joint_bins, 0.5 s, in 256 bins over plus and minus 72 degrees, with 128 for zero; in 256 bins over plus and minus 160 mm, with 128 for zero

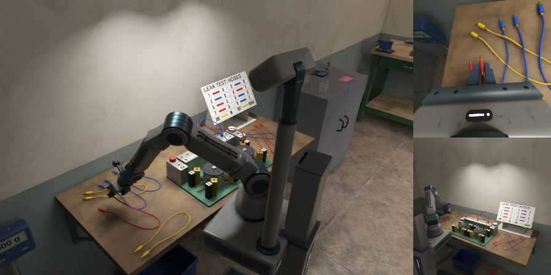R joints -42 46 -25 106 -34 -9 -110, 657 220 78, 62 11 -78, -2 -99 -15, 12. Torso joints 583. Base. Camera -320 988 1094, 45 -73 -52, -85 -53 1

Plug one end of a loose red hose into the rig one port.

158 92 156 154 134 122 161 1 128 128 128 128
